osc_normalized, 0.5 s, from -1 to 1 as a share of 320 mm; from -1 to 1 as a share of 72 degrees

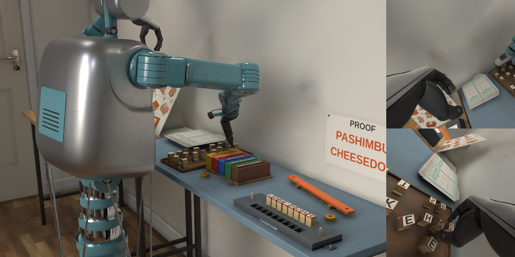R 581 -24 64, 15 -9 -98, 53 85 0, 14, tips 15 26 124, 15 67 125, 7 43 74. L 412 250 429, 0 0 -100, -100 0 0, 39, tips 15 -19 124, 24 -74 125, 6 -74 125. Base. Camera -729 -1403 589, 61 75 -24, 77 -64 -3

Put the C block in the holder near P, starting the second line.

[-0.003, 0.024, -0.020, 0.000, 0.000, 0.000, 0.69, 0.000, 0.000, 0.000, 0.000, 0.000, 0.000, 0.000, 0.000, 0.000, 0.000, 0.000, 0.000, 0.000, 0.000, 0.000, 0.18, 0.000, 0.000, 0.000, 0.000, 0.000, 0.000, 0.000, 0.000, 0.000, 0.000, 0.000, 0.000]
